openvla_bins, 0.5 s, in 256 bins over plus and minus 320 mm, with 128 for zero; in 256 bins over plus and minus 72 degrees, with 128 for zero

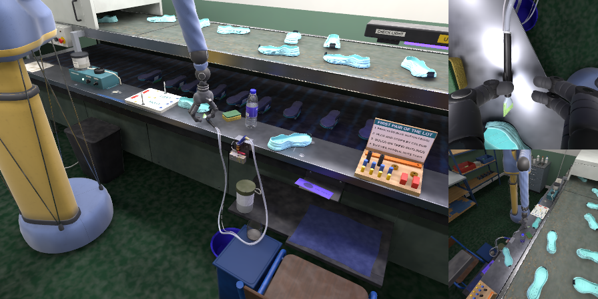R -114 -167 1678, -2 83 55, -90 23 -37, 32, tips 0 -28 159, 15 26 160, -15 26 160. Base. Camera 1562, 1 -83 -55

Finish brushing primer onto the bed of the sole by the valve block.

144 135 123 128 128 128 54 128 128 128 128 128 128 128 128 128 128 128 128
